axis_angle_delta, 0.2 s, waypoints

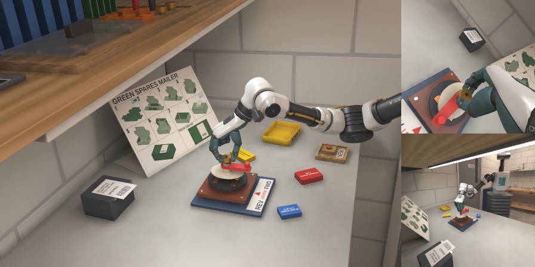R 517 -481 992, 0 -1 -100, 97 -23 0, 18, tips 24 30 124, 23 65 126, 6 62 124, -10 40 58, -22 41 52. Base. Camera 805 564 1620, -18 -88 -45, -97 24 -8

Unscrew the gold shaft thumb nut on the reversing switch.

position: 0.0 0.2 0.0; rotation: 0.01 0.00 1.00 31.8; gripper: 0.3; thumb: -1.0 2.8 -1.2; index: -0.2 -1.7 -0.6; middle: 0.0 -1.2 -0.5; ring: 0.0 0.1 -0.2; little: 0.0 0.0 -0.1
base: 0.0 0.0 0.0
